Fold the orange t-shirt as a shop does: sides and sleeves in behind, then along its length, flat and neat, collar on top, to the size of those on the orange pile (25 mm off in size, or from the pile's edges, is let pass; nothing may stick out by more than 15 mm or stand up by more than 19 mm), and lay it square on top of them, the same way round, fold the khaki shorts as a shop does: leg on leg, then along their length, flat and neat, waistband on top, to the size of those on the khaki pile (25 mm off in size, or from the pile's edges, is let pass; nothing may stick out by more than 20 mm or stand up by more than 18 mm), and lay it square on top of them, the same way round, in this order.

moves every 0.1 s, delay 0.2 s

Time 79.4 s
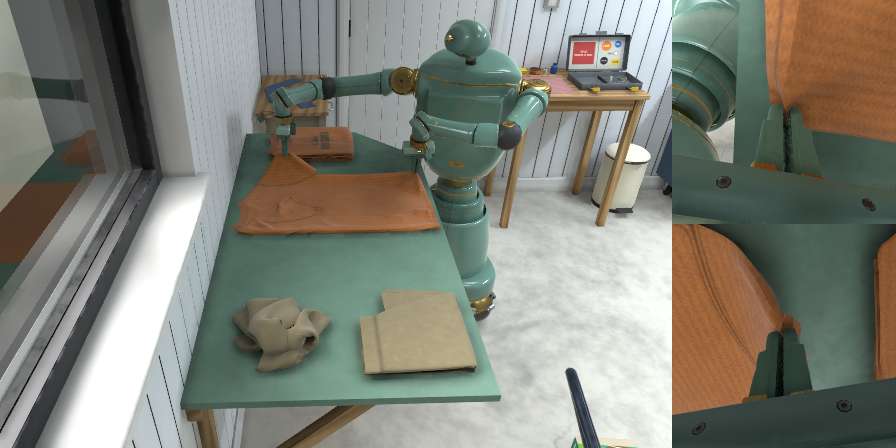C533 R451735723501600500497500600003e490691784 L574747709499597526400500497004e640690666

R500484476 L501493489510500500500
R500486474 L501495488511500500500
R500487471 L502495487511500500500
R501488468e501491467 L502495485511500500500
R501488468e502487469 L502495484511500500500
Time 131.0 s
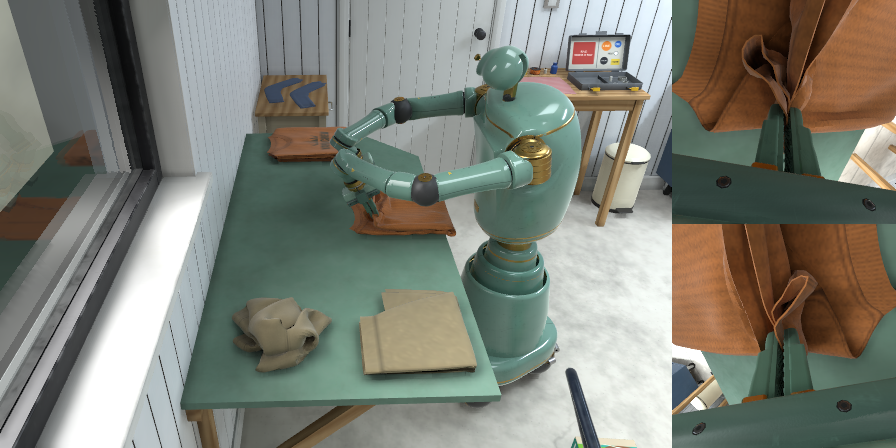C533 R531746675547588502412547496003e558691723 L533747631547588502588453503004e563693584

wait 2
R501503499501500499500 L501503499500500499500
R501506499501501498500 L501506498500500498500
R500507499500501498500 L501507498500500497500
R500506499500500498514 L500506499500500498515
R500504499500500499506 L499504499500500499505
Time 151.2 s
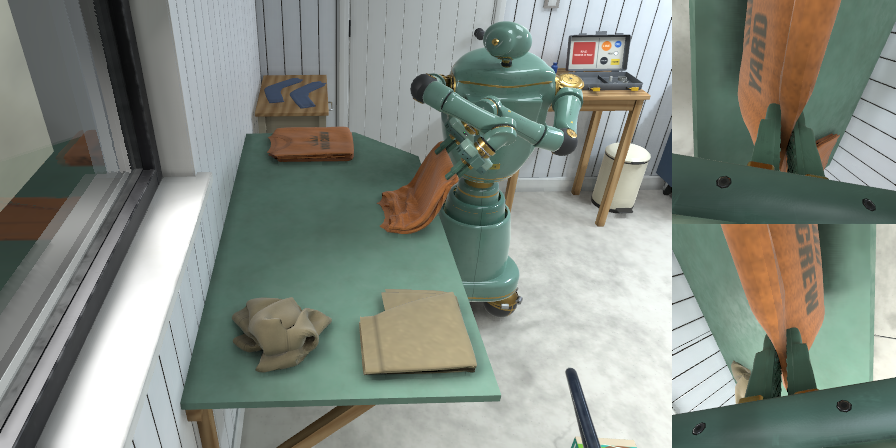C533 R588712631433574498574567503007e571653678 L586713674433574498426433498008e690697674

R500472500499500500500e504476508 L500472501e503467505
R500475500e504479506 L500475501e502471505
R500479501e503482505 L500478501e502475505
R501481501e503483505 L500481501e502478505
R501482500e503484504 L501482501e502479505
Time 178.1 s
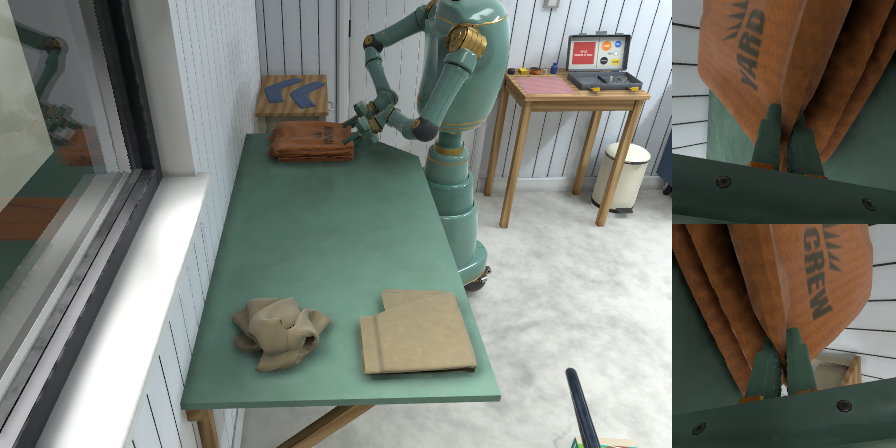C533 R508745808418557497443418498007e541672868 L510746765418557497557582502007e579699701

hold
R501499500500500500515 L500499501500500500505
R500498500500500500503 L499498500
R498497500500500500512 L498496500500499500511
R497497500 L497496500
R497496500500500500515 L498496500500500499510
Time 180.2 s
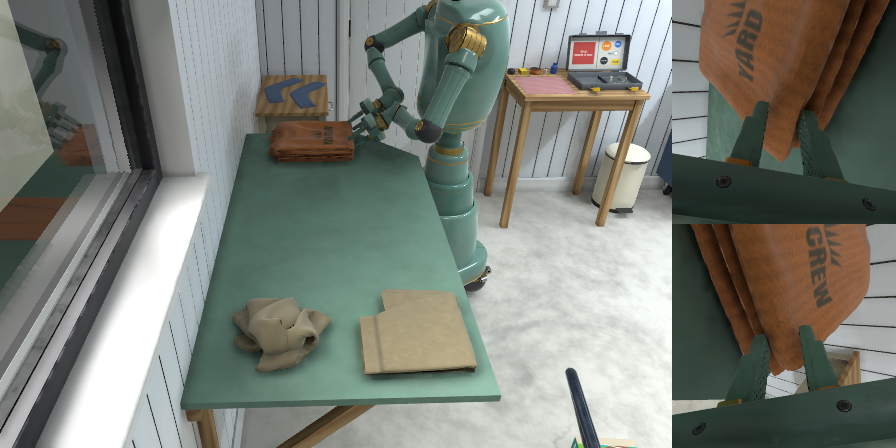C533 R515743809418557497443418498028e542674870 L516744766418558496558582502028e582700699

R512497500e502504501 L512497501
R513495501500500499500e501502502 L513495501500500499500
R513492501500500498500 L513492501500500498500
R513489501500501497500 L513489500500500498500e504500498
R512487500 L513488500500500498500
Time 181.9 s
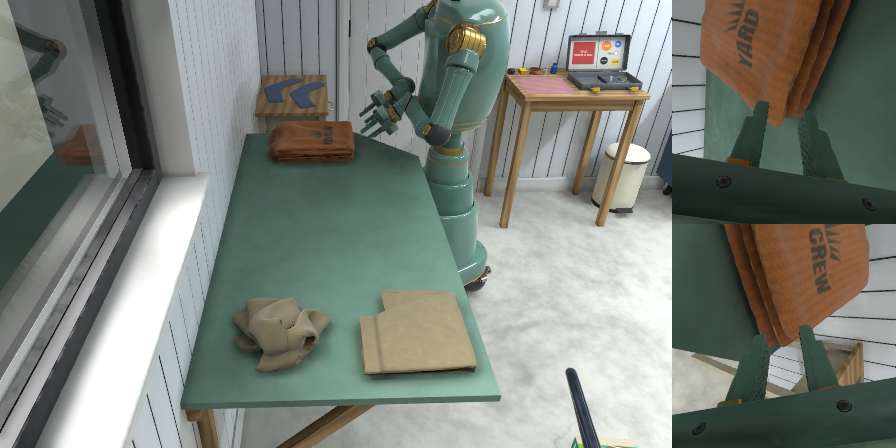C533 R527735809421562497438421498028e546677874 L529736766421562497562579503028e588702697

R497497502501500495500 L497496497500500495500
R494493505501500490507 L494492493500500490512
R491491506501499488500e488472510 L492490490500500488500
R489490507501499487507 L490490489500500488507
R487490507501500487500 L488489489500500488500
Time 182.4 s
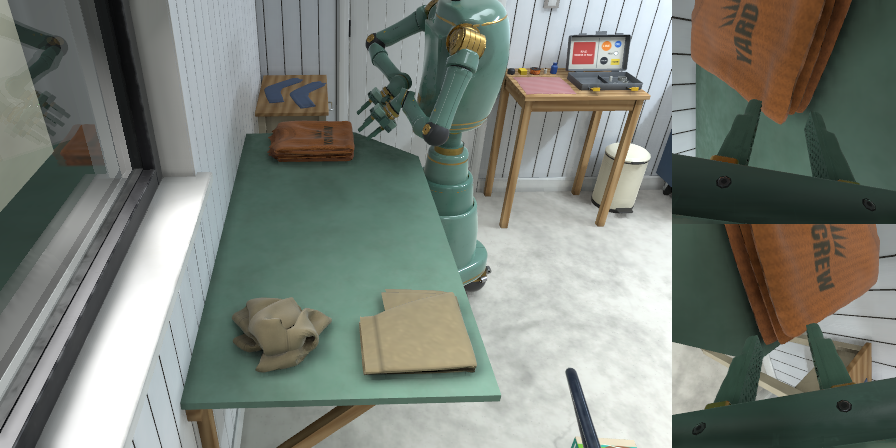C533 R526734811428569497431428497041e544673876 L527734764428569497569572503040e587701697

R486490507500500488506 L487490490501500487506
R484491506500500488500 L485491491501500487500
R483493505501500488506 L484492492500500488507
R483495504501500488500 L484494494500500488500
R484497503501500487508 L484497495500500488507
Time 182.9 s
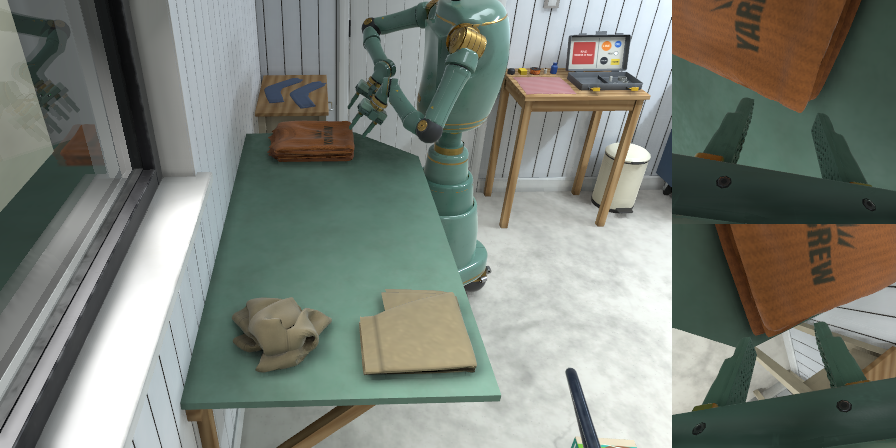C533 R518729814446584498416446496060e539658882 L520729758446584498584554503060e581698696

R482500501501500486500 L482500498500500487500
R479503499500500486507 L479502499501500486508
R475505499500500486500 L476504500501500486500
R473507499501500486508 L474506499501500486507
R475508499501500486500 L475508499500500486500
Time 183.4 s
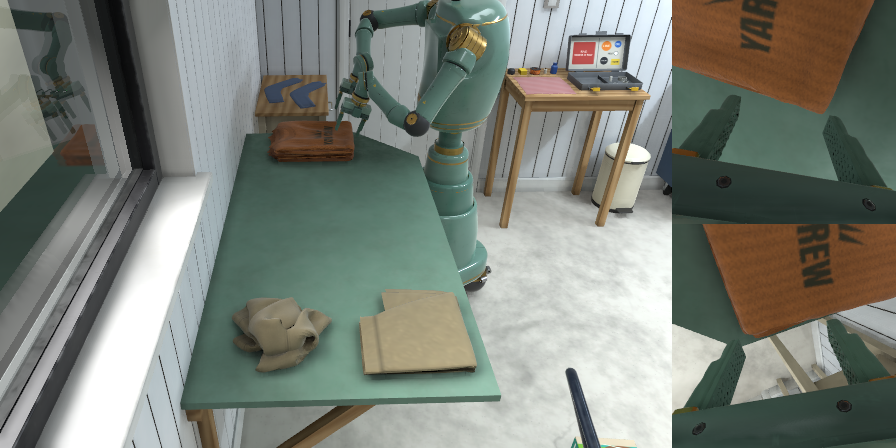C533 R507729814469595499405469496075e537650881 L509729756469595498595531504075e571694701

R478509499500500486507 L478509499500500486508
R484510500500500486500 L484510500501500486500
R491512500500499488500 L491511500501500488500
R496515499500499493500 L496514500500500493500
R500519500 L499518500
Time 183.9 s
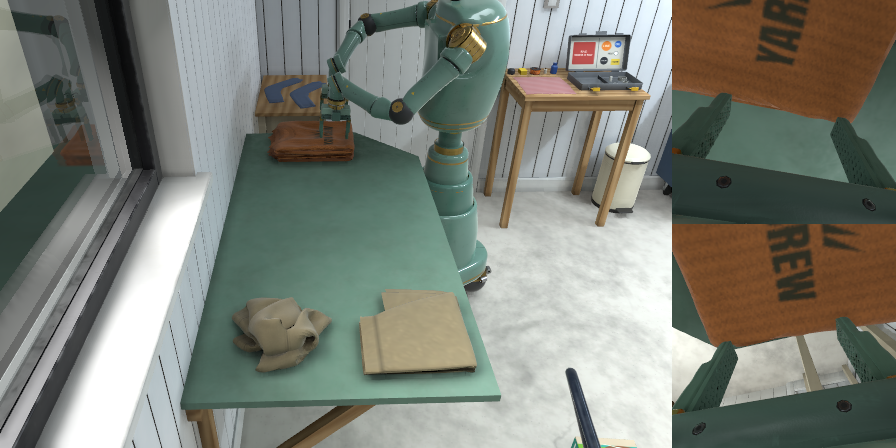C533 R496734814496600500400496496090e534652872 L498735756496600499600504504090e558687711

R501520500 L500520500
R501518500 L501519500
R500511500 L500511500
hold
hold
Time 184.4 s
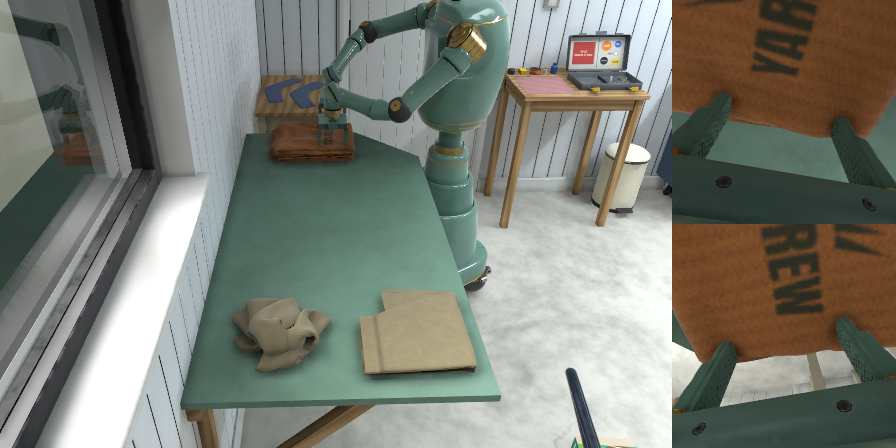C533 R495744814500600500400500495090e534658866 L497745756501600499600500504090e557687716

hold
L501500499
L501502500
R501501500 L501503500
L500503500
L500502500
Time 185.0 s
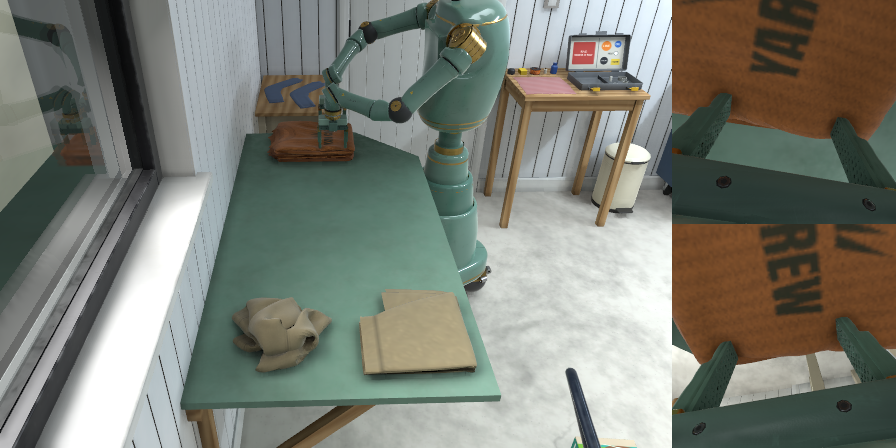C533 R495744814500600500400500495090e534659866 L497745756500600499600500504090e557688716

R500501500 L500502500
L501503500
L501503500
L500503500
R500501500 L500503500
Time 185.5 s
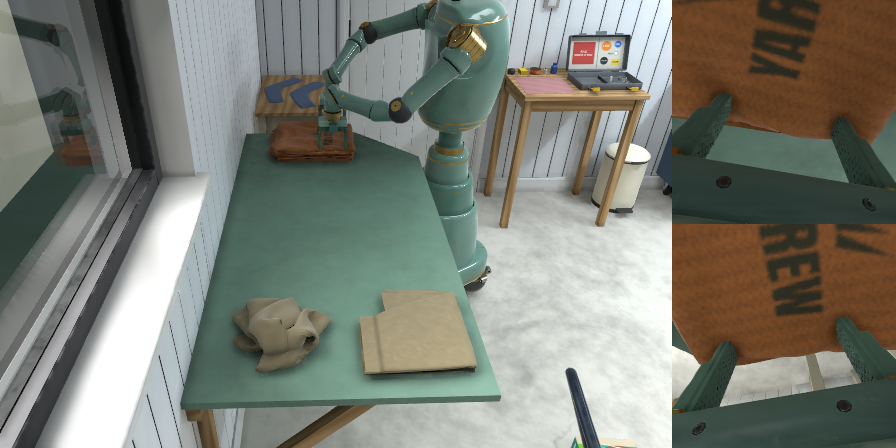C533 R495745814500600500400500495090e535659866 L497747756500600499600500504090e557688716

hold
R500501500 L500502500
hold
L501502500
hold
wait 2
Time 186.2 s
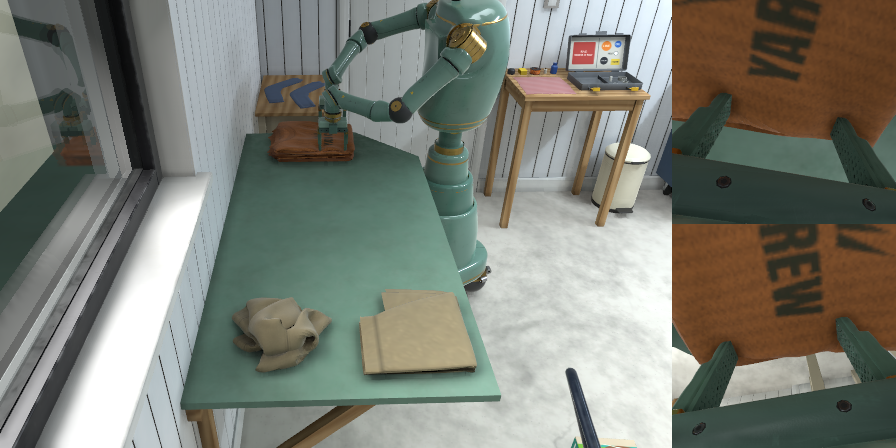C533 R495745814500600500400500495090e535659866 L497748756500600499600500504090e557688717

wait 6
R500489500500501500500 L500489500
R500478500 L501476500501499500500
R500473500 L501470500
R501476500 L501472500
R501485500 L500482500
R500495501500500499500
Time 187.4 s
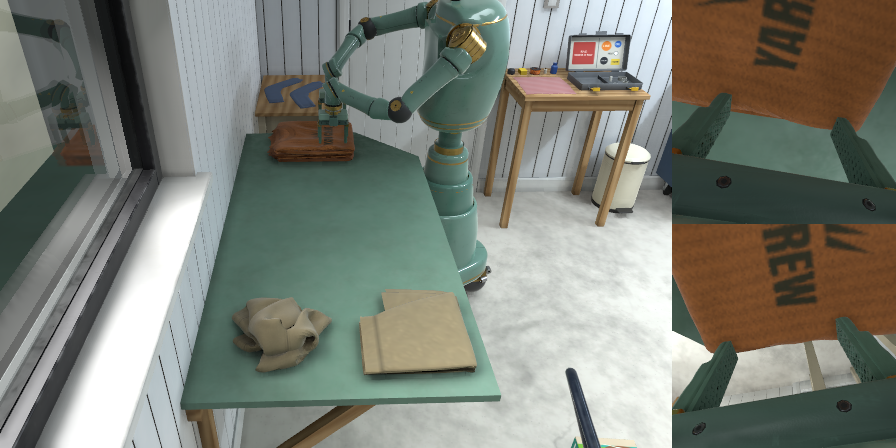C533 R495736814500600500400500496090e534655868 L498738756500600500600500505090e557687714

hold
hold
hold
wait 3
R500499500e499500501 L501499500e499503500
Re498501502 Le498505499
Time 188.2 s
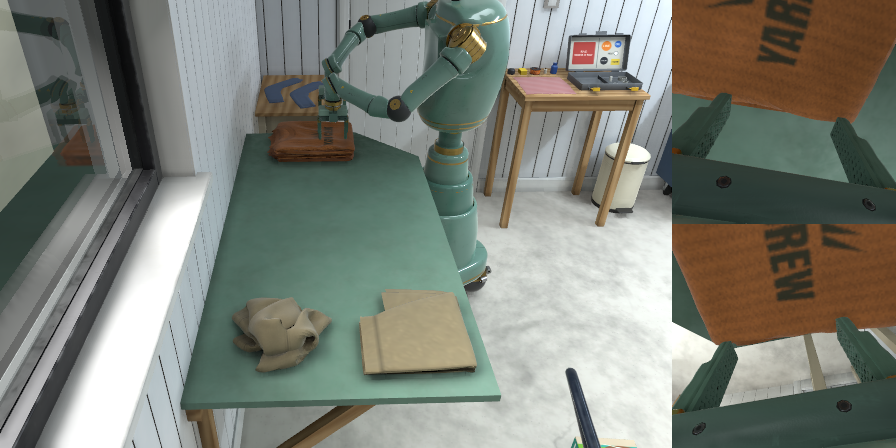C533 R495734814500600500400500496090e533653869 L497735756500600500600500505090e556685714

R501499500e497503503 L500499500e496507498
Re497504504 Le495508497
Re497504504 Le495509496
Re497505504 Le494510496
R500498500e496506505 L501499500e493511496
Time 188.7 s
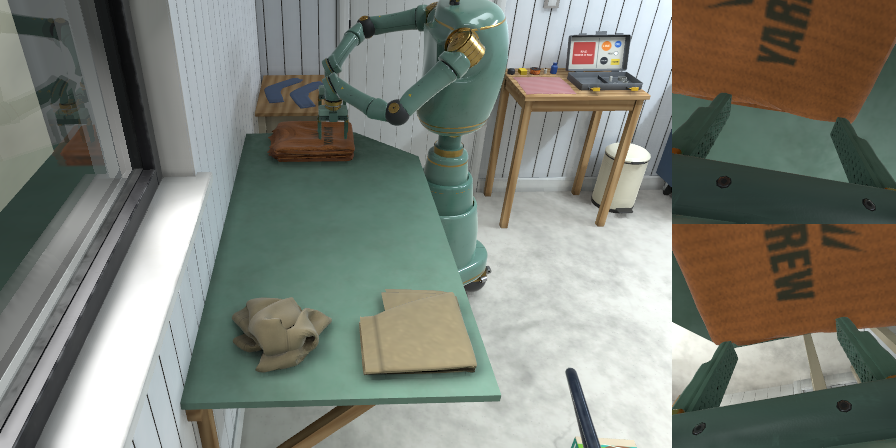C533 R495734814500600500400500496090e532654871 L497735756500600500600500505090e554688713

Re496507506 Le492512495
Re495507506 Le491511494
Re495508505 Le490511493
Re495508505 L501498500e489510493
Re495508505 Le488509492
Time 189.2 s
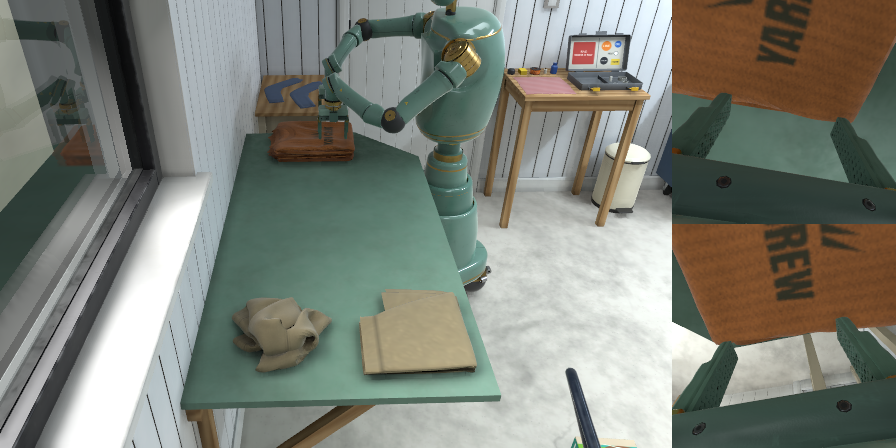C533 R495733814500600500400500496090e530657873 L497735756500600500600500505090e551694710

Re495508505 Le487507492
Re495508505 Le487507492
R501500501e495508505 L501500500e487506491
Re495508505 Le487505491
Re495508504 Le487504492
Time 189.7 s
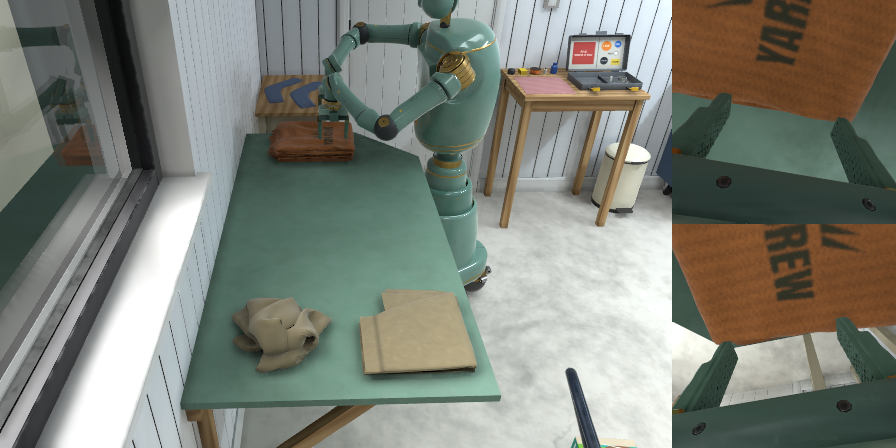C533 R495733814500600500400500496090e527662876 L497735756500600500600500505090e545699705

Re495508503 Le487503492
Re495508503 L501500500500501499500e487503493
Re495508503 Le487503493
Re495508503 Le488503493
R500501500e495507502 Le490502494
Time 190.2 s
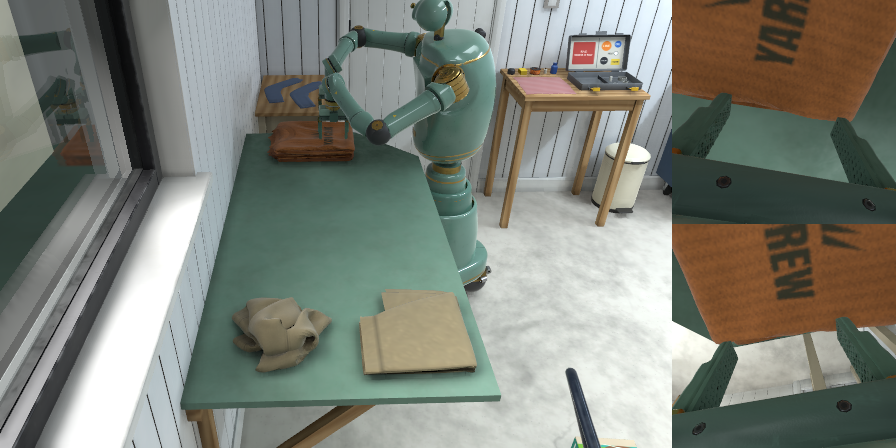C533 R495733814500600499400500496090e525666879 L497735756500600500600500504090e538702700

Re496506501 Le492502496
Re497505501 L501500500e494502497
Le496502498
R501501500
Re499502500 L500501500e498501499
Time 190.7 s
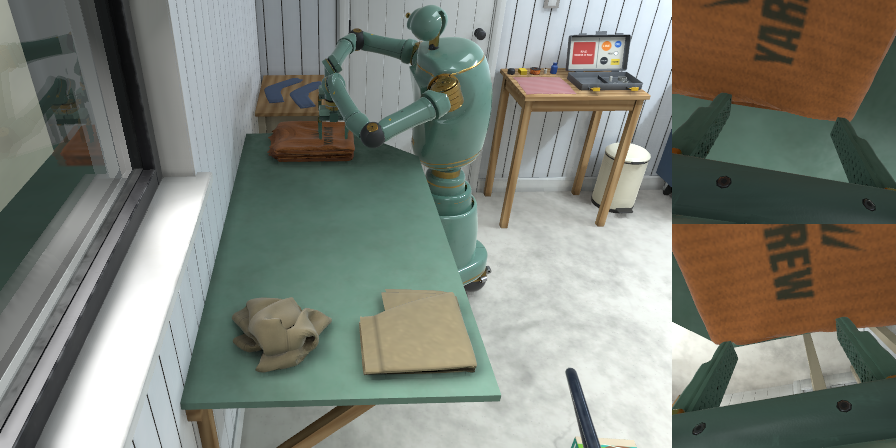C533 R495734814500600500400500496090e523670880 L497735756500600500600500504090e533703697

hold
hold
L501499500
hold
hold
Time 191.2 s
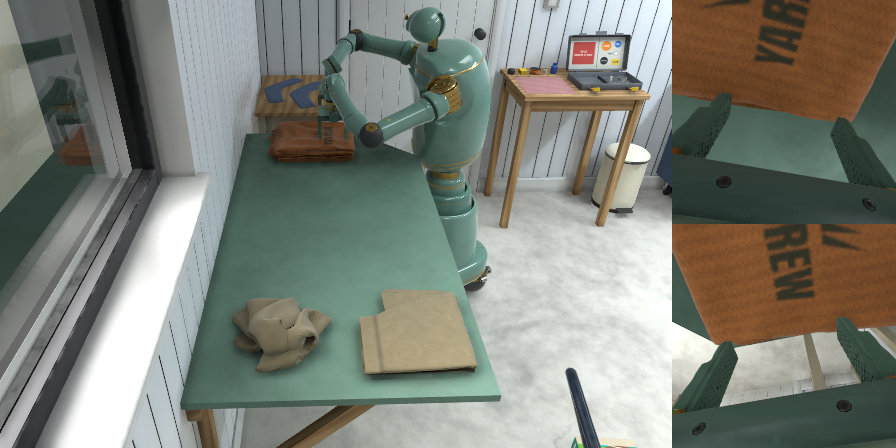C533 R495734814500600500400500496090e522671880 L497735756500600500600500504090e532703697

R488500500 L488501499500500500497e497496503
R475500500501500500496 L476501499e494492507
R468501500 L468500499500500500497
R465502500500500501494 L464500499500500501497
R464502501 L463501499
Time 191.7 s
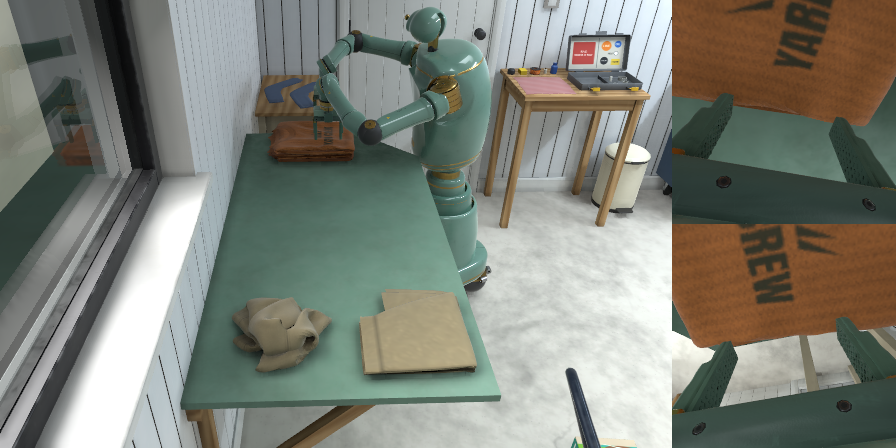C533 R488734814501600500400501496090e521671878 L490735755501600500600499504086e530701698

R464503501 L464502499
R466503500 L466502499
R470504500500500501496 L469502499500500502496
R476504500 L476503499
R483505499 L483504500
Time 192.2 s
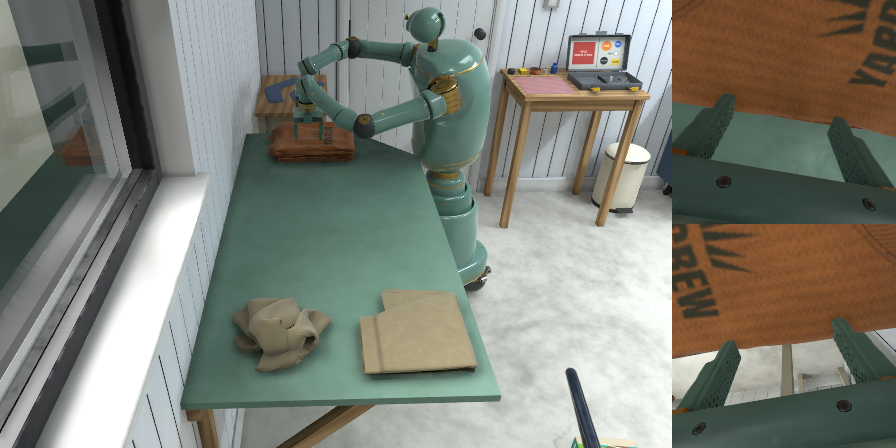C533 R469735814501600500400501496080e518675868 L471737754501600500600499504080e526701711

R489507499 L489507500
R493510500501500501500 L493510500
R495513500 L494513500
R496515499 L495515500
R497514500 L498515500
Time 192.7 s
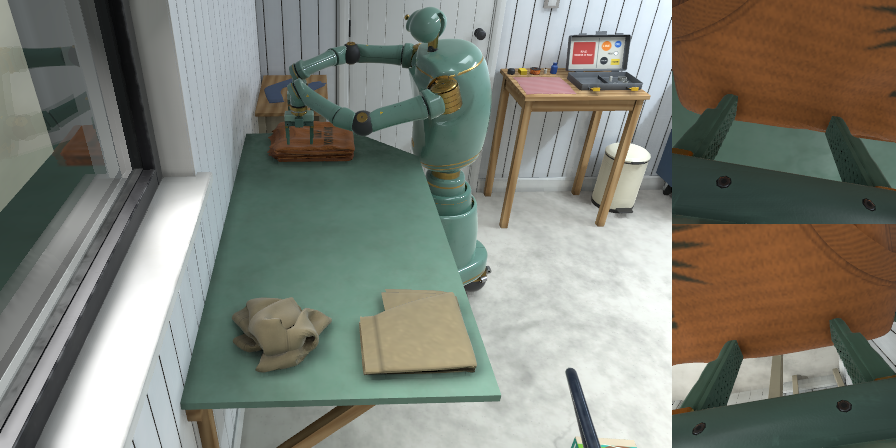C533 R461740814500600501400500496080e516679861 L464741754500600500600500504080e525701718

R499512500 L499512500
R500506500 L499506500
hold
R500501500
hold
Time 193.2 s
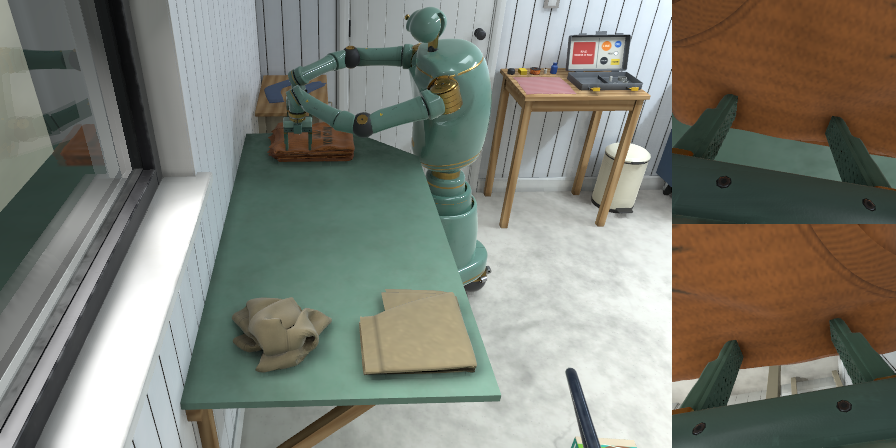C533 R460745814500600501400500496080e516683859 L462747754500600500600500504080e525704720

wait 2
R501501500 L501501500
L501502500
R500502500 L500503500
hold
L500502500
R501501500 L500502500
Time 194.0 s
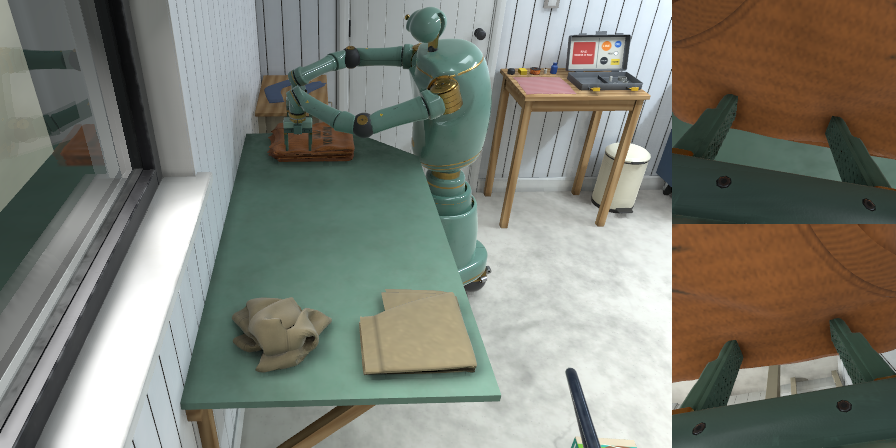C533 R460746814500600501400500496080e516683859 L463748754500600500600500504080e525704720

L500503500
hold
R500502500
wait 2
R501500500 L500501500
R501496500 L501497500
R501491500499500500500 L501491500
R502486500 L502485500
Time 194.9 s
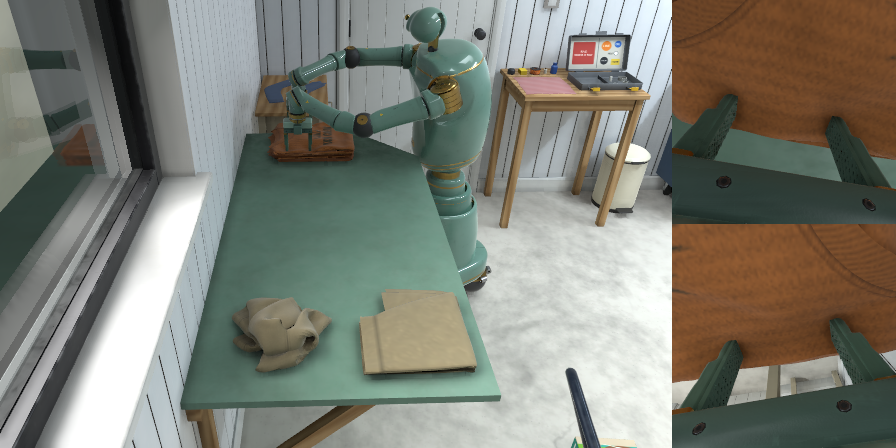C533 R460746814500600501400500496080e516683859 L463748754500600500600500504080e525704720

R503482500 L503480500
R503479500 L504478500
R504479500 L504478500500500499500
R507478500 L507477500
R512476501 L512476500
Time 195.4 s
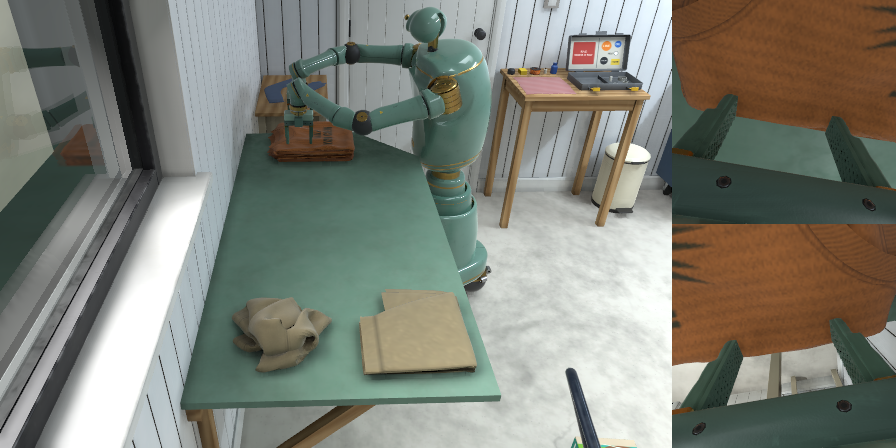C533 R461738814500600500400500496080e516679861 L463740754500600500600500504080e524701719

R517474501 L517473501
R522473501 L522472501e500478478
R524473501 L525473501
R524475501500500499500 L525476500
R521479501 L522480500500501499500
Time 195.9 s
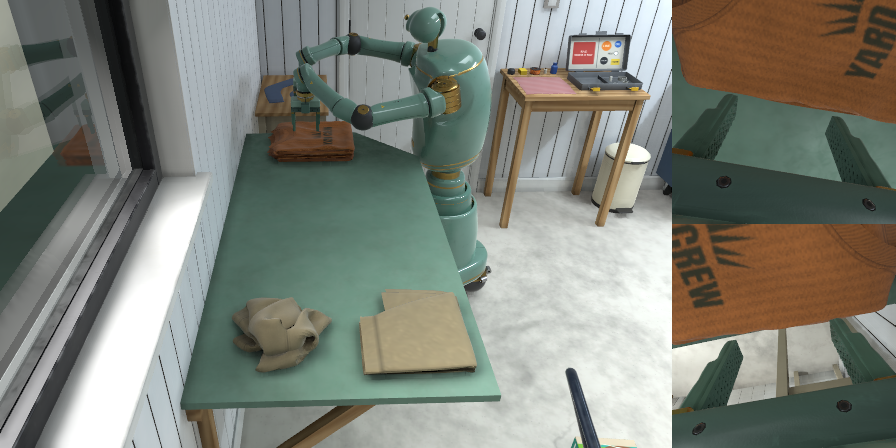C533 R468725814499600500400499496080e518671867 L470726755500600500600500504080e524692711

R517484501 L518484500e503479487
R510491501 L510491501500500499500e502484492
L504496501
hold
hold
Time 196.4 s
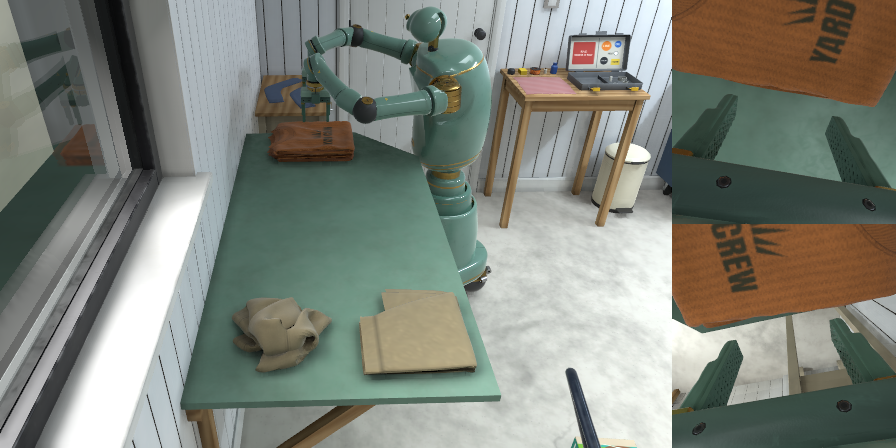C533 R478715815500600500400500496080e521664873 L480717755500600500600500504080e525682703

R504498502500506500500 L501497495500494500503
R507497506500512500497 L501495490500487500505
R509496509500515500500 L501494487500485500500
R509496510500515500500 L501494486500485500503
R510495510500514500500 L502493485501485500500
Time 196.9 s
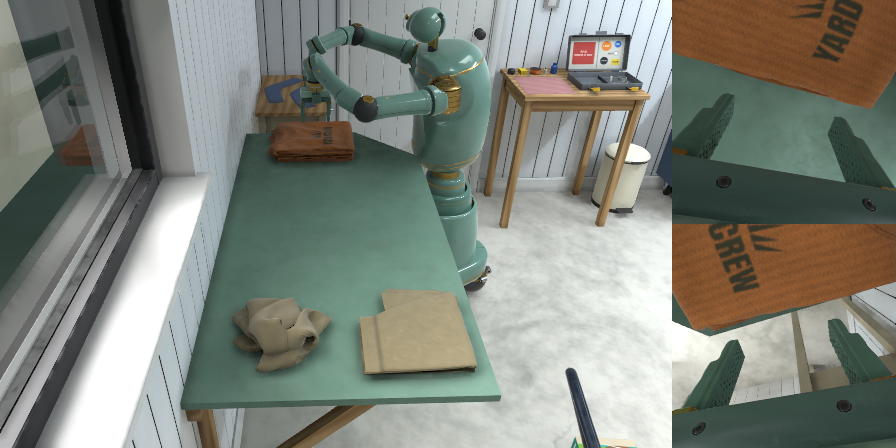C533 R479715816500600500400500508077e521663874 L480715752500600500599500516085e526681701

R511495511500514499500 L501492483500485500503
R512494513500515499500 L501491482500486500500
R512494513500515500496 L501492483500486500503
R513494513500514500500 L502492483500485500500
R513495514500514499495 L502491483500485500503
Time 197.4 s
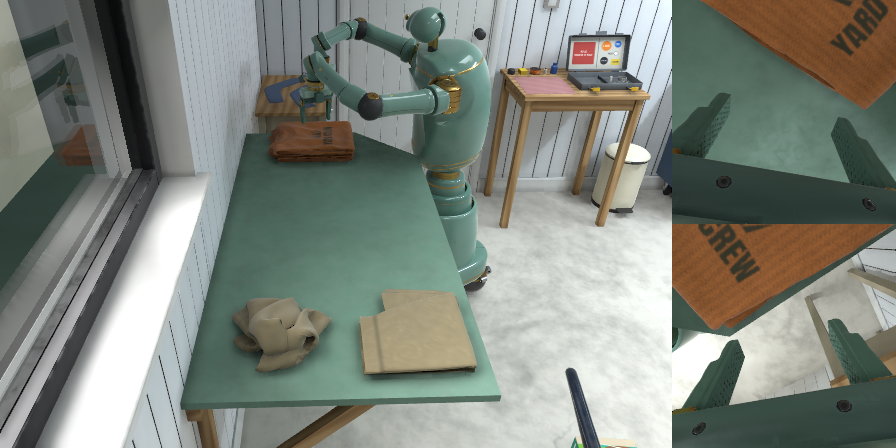C533 R484712822500600500405500533077e525658881 L480712744500600500591500541091e529676694

R513494514500514500500 L501491484500485500500
R513495513500514500500 L501492485500485500500
R512495513500514499500 L501492486500486500500
R512494513500514499500 L501492487501486500504e505495493
R512494512500514501500 L500493489501486501500e504497494
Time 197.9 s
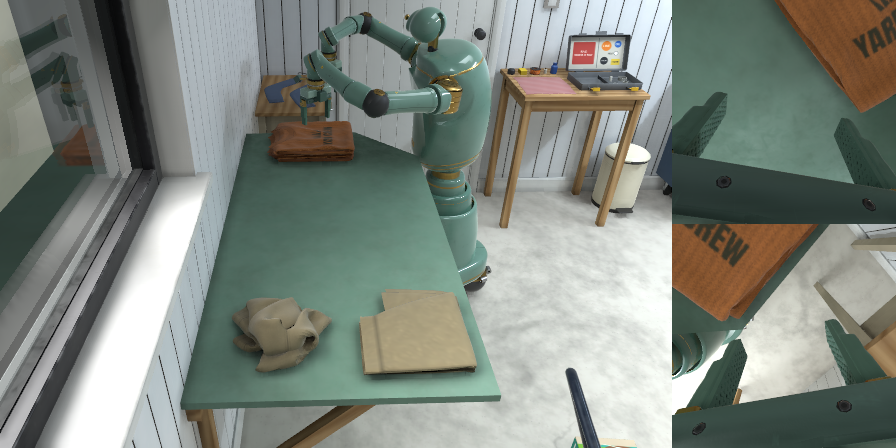C533 R491709830500600499419500559072e531654889 L481707734500600500574500567097e533670688

R511495512499513503500 L499493490500487502500
R511495513498513504500 L498493490500487502500
R512494514498513504500 L497492491501487502500
R513494514498512504500 L497492491501488502500
R513494514498512504500 L496492490501488502504
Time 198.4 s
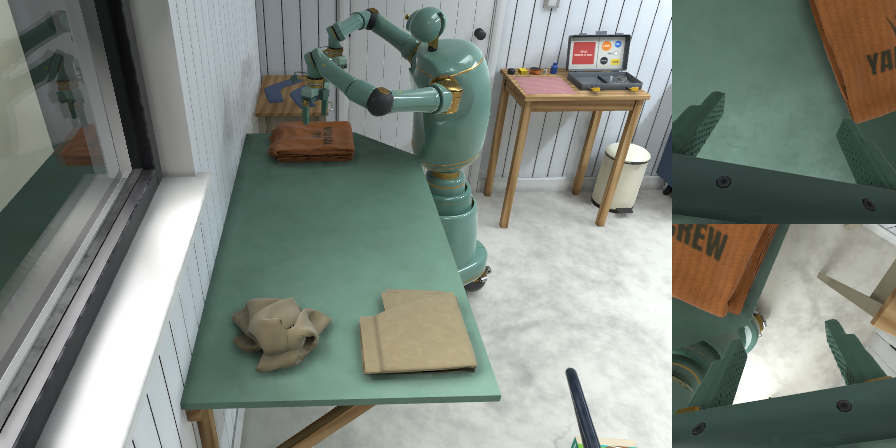C533 R497707837495600498437499578072e539652897 L480703728497600500554501584101e536668685

R513494514499512503500 L495492491501487502500
R512494514499513503500 L495493492501487502503
R512495514498513504500 L495493492501488502500
R512495514498513504500 L495493492501488503500
R511495513498512504500 L495493493501487503500
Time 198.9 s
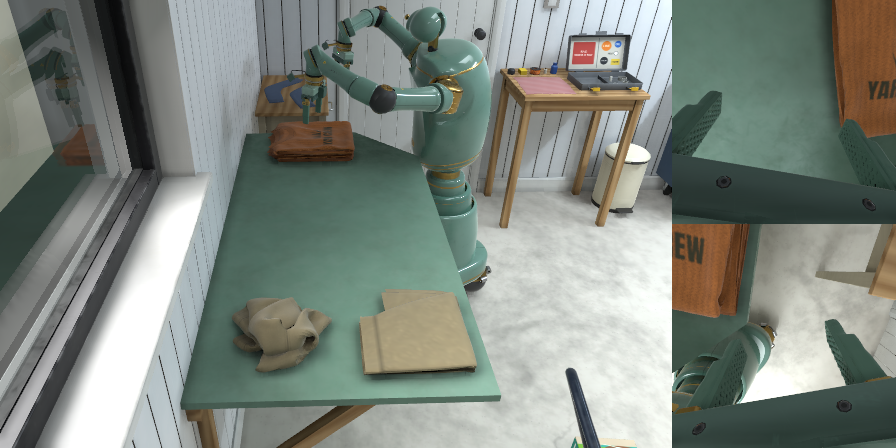C533 R504704845487599497458498591072e549651907 L477700723493600501533501594106e538665683

R510495511499512504500 L495494493501487502503
R509496510499513503500 L495495494501487502500
R508496509498513503500 L495495496501487502500
R506496508498512504500 L496496497501487502500
R505497506499511504500e510498504 L497497498500489502500
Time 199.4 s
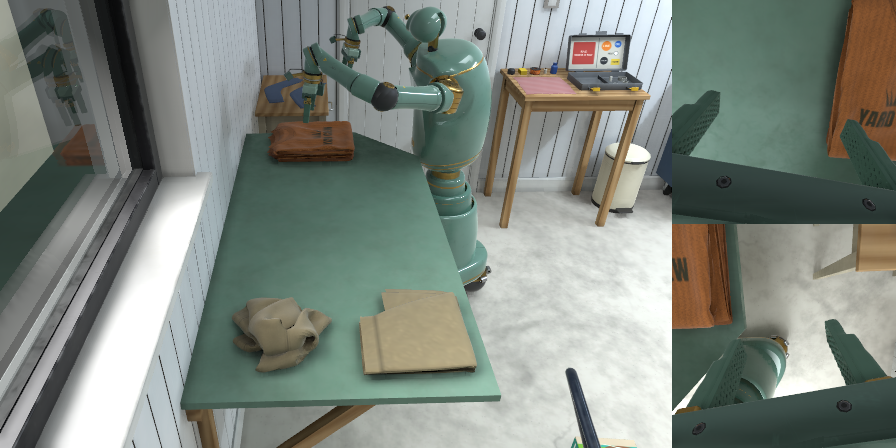C533 R509702851479598497479498598072e558653913 L475697720489599501511501599109e539662682

R503499503499507502500 L499498498500493502500
R501499501 L500499499
hold
hold
hold
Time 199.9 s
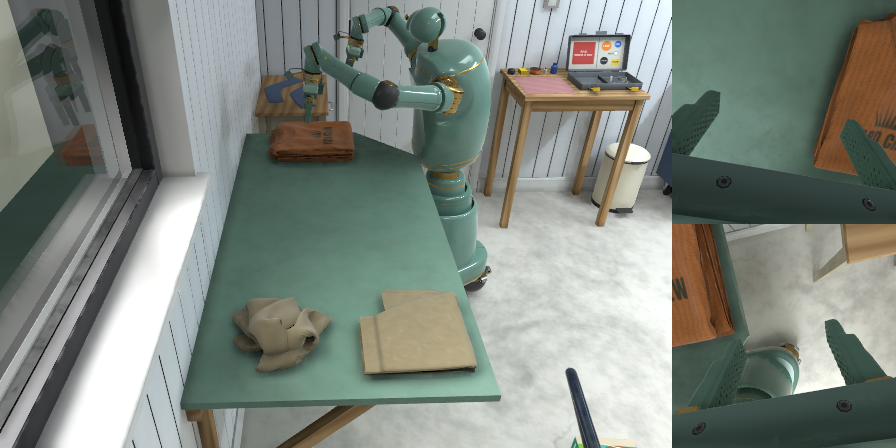C533 R511700853474597498495500600072e562653916 L473696719486599499495500600109e540661682

B500502499
B500506499
B500511500
B500516500
B500521500
B499525500
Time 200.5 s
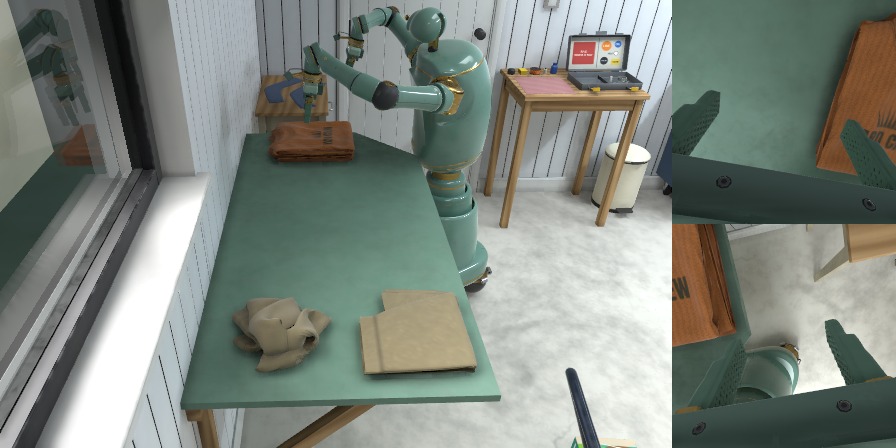C533 R511701852474597498495500600072e563653913 L473696718486599499495500600109e540661679

B499529499
B500534499
B500538500
B499542500
B499545499
